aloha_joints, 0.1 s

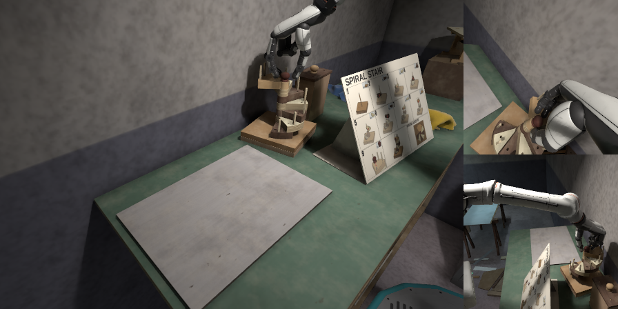R joints 20 28 77 4 48 -42, 763 -190 1084, -1 -2 -100, 100 0 -1, 36, tips 21 38 177, 34 95 178, 9 95 177, -14 57 94, -30 55 84. Torso joints 530. Base. Camera 525 635 1349, 38 -73 -56, -89 -46 -1
[0.348, 0.488, 1.340, 0.071, 0.843, -0.737, 0.26, 0.021, 0.038, 0.177, 0.034, 0.095, 0.178, 0.009, 0.095, 0.177, -0.014, 0.057, 0.094, -0.030, 0.055, 0.084, 0.530, 0.000, 0.000, 0.000]

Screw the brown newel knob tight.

[0.398, 0.559, 1.235, 0.218, 1.023, -1.156, 0.26, 0.021, 0.038, 0.177, 0.034, 0.095, 0.178, 0.009, 0.096, 0.177, -0.014, 0.057, 0.094, -0.030, 0.055, 0.084, 0.530, 0.000, 0.000, 0.000]
